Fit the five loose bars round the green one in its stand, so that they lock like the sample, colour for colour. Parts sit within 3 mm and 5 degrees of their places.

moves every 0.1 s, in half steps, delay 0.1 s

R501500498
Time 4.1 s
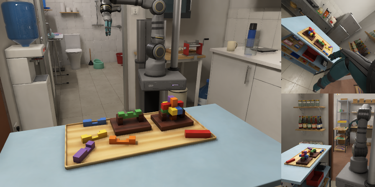C521 R455529558500600500510500400081t513490603i518589604m503590605e525494599

B503497506
B512490521
B524481540
B534473554
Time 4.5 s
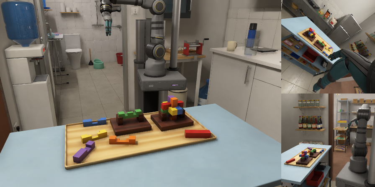C521 R456529553500600499513499401081t513490603i518589604m503590605e524494597

B537470560
B535473556
B526479544
B514489524
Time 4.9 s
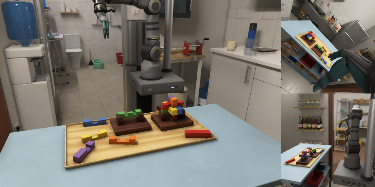C521 R455529527500600500528500404081t513490603i518589604m503590605e517494583

hold
hold
hold
hold
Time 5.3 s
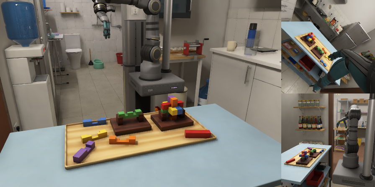C521 R457529524500600500531500405081t513490603i518589604m503590605e516494579

hold
hold
R499508485500508500500t500501500i500499500m500499500
R496516467500520500500t500506501i500494501m500493500
R492532441500536500500t500511501i500488501m500488500
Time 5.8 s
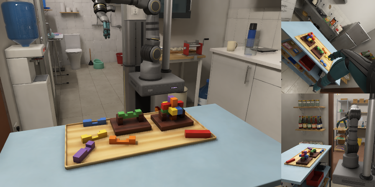C521 R456529523500600500530500405081t513490603i518589604m503589605e516494579

R486546420502552501500t500515501i500486501m500488500
R482562400502564501500t500513500i500488500m500488500
R480574386502574501500t500505500i500498500m500498500
R481582378500578500500t501517499i500490500m500493500
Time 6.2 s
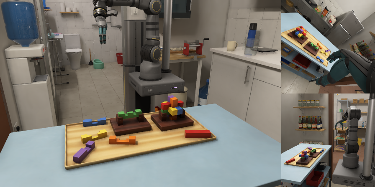C521 R454536513500600501506501400059t513504605i518574606m503576605e516494578

R481588378499578502500t500502500i500498500m500496500
R479594382499578502500t500512499i500493499
R479596384499576502500t500495500i500502500m500499500
R481600384499574502500i500502500
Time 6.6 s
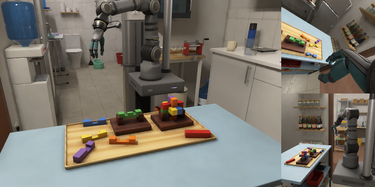C521 R451550494501600502463502407045t513513604i518569605m503571605e513494573

R483602385497570501500
R484604388497568503500
R485608390497568501500
R484610394499568502500
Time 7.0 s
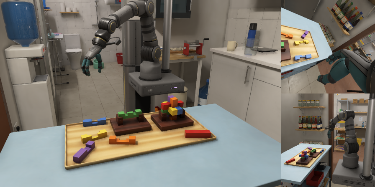C521 R448566476502600502430503429049t513509604i518570605m503571605e504497559

R483612398499566502500
R481614401499564502500
R482614408499560504500
R485610424499550502500
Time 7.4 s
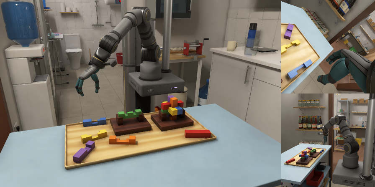C521 R445584459503600501409503459049t513508604i518570605m503571605e500508537

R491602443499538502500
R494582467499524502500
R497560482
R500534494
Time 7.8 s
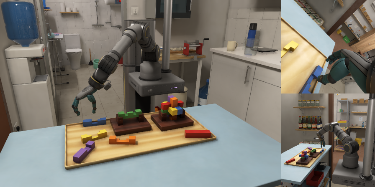C521 R443601448503600501402503482049t513508604i518570605m503571605e498525522

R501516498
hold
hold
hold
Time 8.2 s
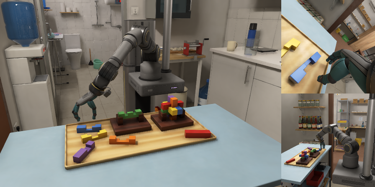C521 R443605448502600500401502484049t513508604i518570605m503571605e498528520

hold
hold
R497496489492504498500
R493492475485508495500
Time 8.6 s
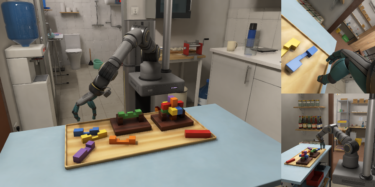C521 R443605448502600500401502484049t513508604i518570605m503571605e498528520

R490490455473516493500
R487490443465520493500
R486494445465518493500
R490498455470514495500
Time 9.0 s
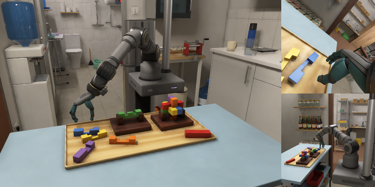C521 R442604442504599488401503491049t513508604i518570605m503571605e497530519

hold
R498500487490504499500
R499500496
hold
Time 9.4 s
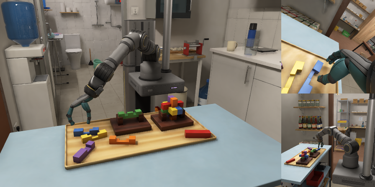C521 R440603435506597475400505496049t513508604i518570605m503571605e496533518

hold
hold
R497498491
R495498482502498501500
R493500475
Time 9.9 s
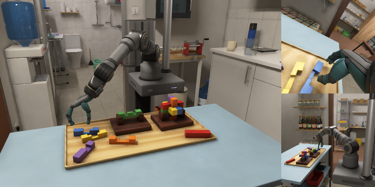C521 R440603435506596474400505496049t513508604i518570605m503571605e496533518

R495502475
R497502482499498502500
hold
hold
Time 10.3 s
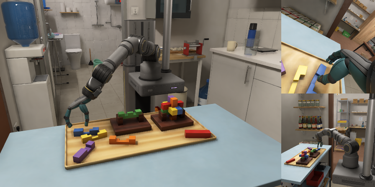C521 R439604431506597475400505495049t513508604i518570605m503571605e494539516

hold
hold
R499510496
R501520492499500497500
R501530490
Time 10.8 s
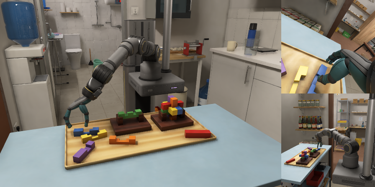C521 R439604431505597475400504495049t513508604i518570605m503571605e494540516

R502530492
R502522494
hold
hold
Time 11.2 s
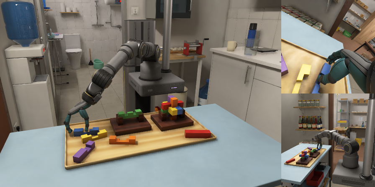C521 R439609429506596474400505495049t513508604i518570605m503571605e494544515

hold
hold
Rt500505500i500495500m500495500
hold
Rt500505500m500495500
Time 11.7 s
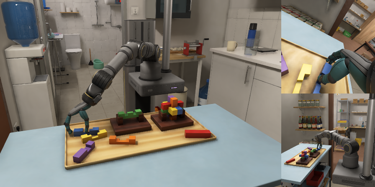C521 R439609429506596474400505495046t513510604i518568606m503569605e494545515

Rt500504500i500495500m500495500
Rt500504500i500495500m500495500
Rt499504500i500495500m500495500
Rt499504500i500494500m500495500
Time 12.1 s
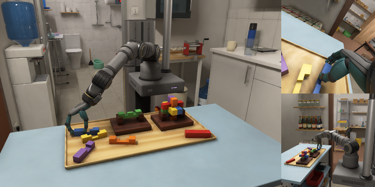C521 R439609429506596474400505495035t513515605i518562606m504563605e494545515

Rt500499500i500494500m500500499
Rt500502500i500498500m500499500
Rt501508499i500497499m500498499
Rt501514497i500495498m500496499
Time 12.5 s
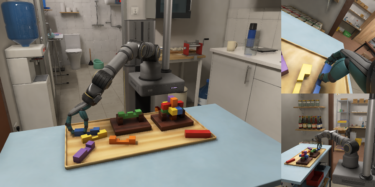C521 R439609429506596474400505495034t513514605i518559606m503562605e494545515

Rt501514497i500493498m500495499
Rt501514497i500492498m500494499
Rt500512498i499491498
R500490500
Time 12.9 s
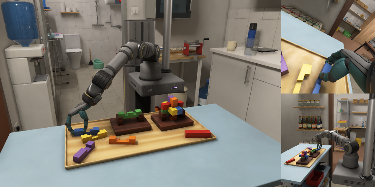C521 R439609429506596474400505495031t513517604i518560605m503561605e494545515

R500476500
R508458502500494500500
R518446504500484500500
R537436508500466500500
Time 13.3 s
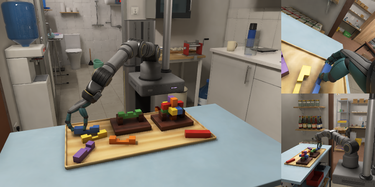C521 R440604429507596474400505492031t513516604i517559605m503560605e494540516

R559432513500444500500e503392549
R580428518500426500500e494386565
R594426522500414500500
R603430521500406500500
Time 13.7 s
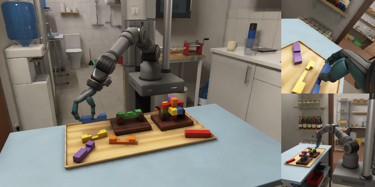C521 R451593432515596478409505458031t513516604i517559605m503560605e494523525

R605442521500404500500
R605460519501402498500
R605474519501402498500
R605486519501402498500
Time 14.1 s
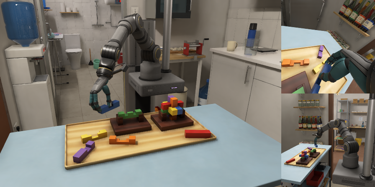C521 R469586436524597490444505417031t513516604i517559605m503560605e488515536

R605490519499402497500
R603494519499406497500
R597494519499410497500
R583498516499422497500e458540495
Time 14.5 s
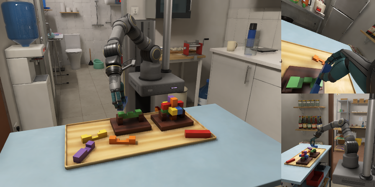C521 R484585439526597502487505401031t513516604i517559605m503560605e481517539

R565508513499438497500e468540490
R544518508501460498500e477534488
R524528504501478498500e487526489
R510528501
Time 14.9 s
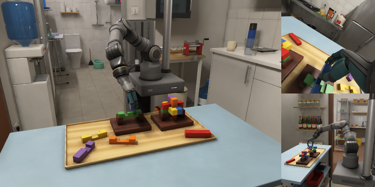C521 R495587441524597510522505403031t513516604i517559605m503560605e475523538

hold
R500510500
hold
hold
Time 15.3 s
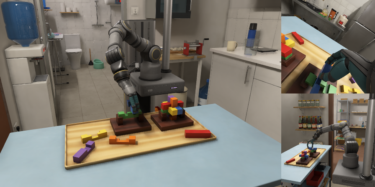C521 R495589441525596510523505403031t513516604i517559605m503560605e475525537

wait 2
R501502498499500502500
R503504499499498502500
R503506499499496504500
R503508499499496504500
R503510499499496504500
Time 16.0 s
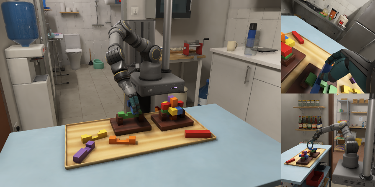C521 R495590441523597510524504403031t513516604i517559605m503560605e475525537

R503510499
R503510499
R501510498
R500512500
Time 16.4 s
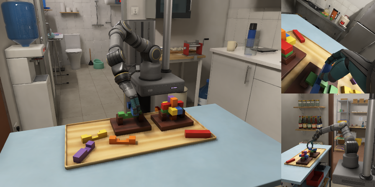C521 R495592441522597510525504403031t513516604i517559605m503560605e475525536

R500514500
R500514500
R500512500
R500508500
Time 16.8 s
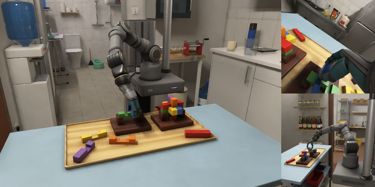C521 R495594441522597510525504403031t513516604i517559605m503560605e475526536

hold
hold
hold
R500500500501500498500t500507499i500496499m500497499
Rt500499500i500499500m500499500
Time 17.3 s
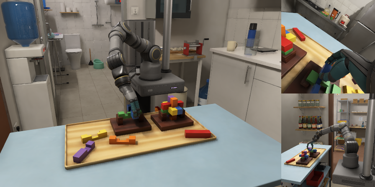C521 R495595441522597510525504403031t513516604i517559605m503560605e475527536

Ri500501500m500501500
R500500500499500502500t500499500i500502500m500502500
Rt500499500i500503500m500503500
R500498500t500497500i500503500m500503500
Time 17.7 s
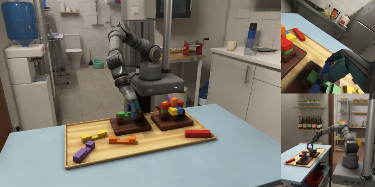C521 R495595441523597510525504403035t513514605i517561605m503562606e474527536

R499492497t500495500i500506500m500506500
R497482497t500497500
R495470496i500504500
R493462496
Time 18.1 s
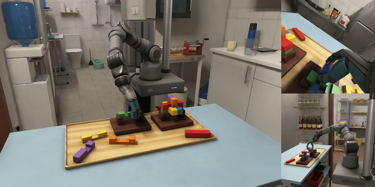C521 R495594441522597510525504403043t513510605i517566605m503567606e475526536

R492462498
R495468496
hold
hold
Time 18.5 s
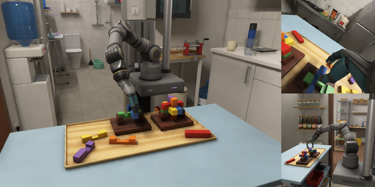C521 R494588440522597510525504403045t513510605i517568605m503568606e475525536

R500498500
hold
hold
R501496490498502508500t500499500i500502500m500501500
R503494478497506516500
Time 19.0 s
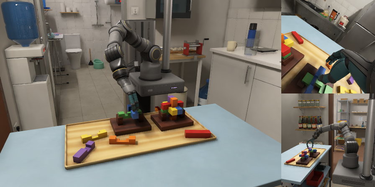C521 R494587440522597510525504403045t513510605i517568605m503568606e476524536

R507494460493512529500
R508496444490518539500
R511506428488524551500
R512518418487526559500
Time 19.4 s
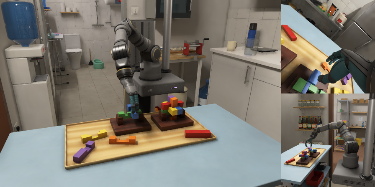C521 R494587432503600505516504401047t513510605i517569605m503569606e485521531

R512540418489526560500
R511560426491524554500
R506572441492518544500
R503574459494512532500
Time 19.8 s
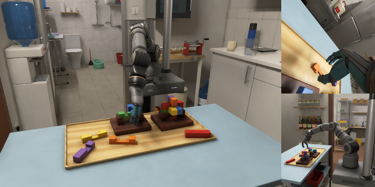C521 R494594421477597502503503400047t513510605i517569605m503569606e498524523

R499562477496508520500
R497548489
hold
R500514500
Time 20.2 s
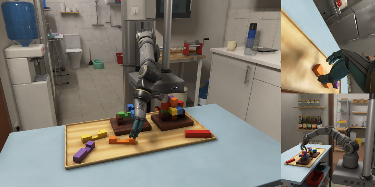C521 R494603417466594501498501400047t513510605i517569605m503569606e506531516

hold
hold
hold
hold
R496514499t500505500i500495500m500495500
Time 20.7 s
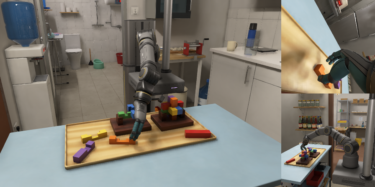C521 R494604417466594501498500400047t513510605i517569605m503569606e507532516

R494528498
R494538500498500499500t500505500i500495500m500494500
R496536501t500504500i500495500m500494500
R497524501t500504500i500495500m500494500
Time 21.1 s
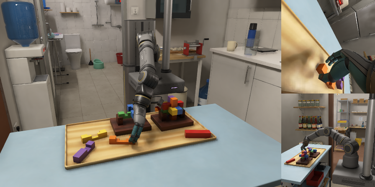C521 R493609416466594501498500400036t513515605i517564605m503563606e507534515

Rt500504500i500495500m500494500
Rt500504500i500495500m500494500
Rt500504500i500495500m500494500
Rt500505500i500495500m500494500
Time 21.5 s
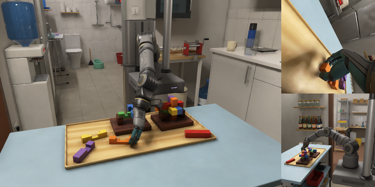C521 R493611417466594500498500400025t513519605i517558605m503556606e507535515

Rt500505500i500495500m500494500
Rt500501500i500495500m500499499
Ri500495500
Rt500505499i500498500m500497499
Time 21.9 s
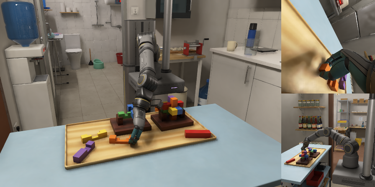C521 R493611417466594500498500400021t513519605i517553606m503554606e507535515

Rt501511498i500497499m500495499
Rt501516496i500494497m501494498
R500496500i500493497m501494498
R500484500t501515496i500492497m501493498e491494503
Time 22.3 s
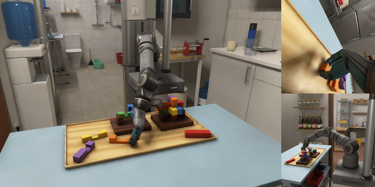C521 R493611417466594500498500400019t513521605i517553605m503553606e507535515

R498464499499504496500
R494440504499514483500
R488420511497528465500
R485408520494542448500
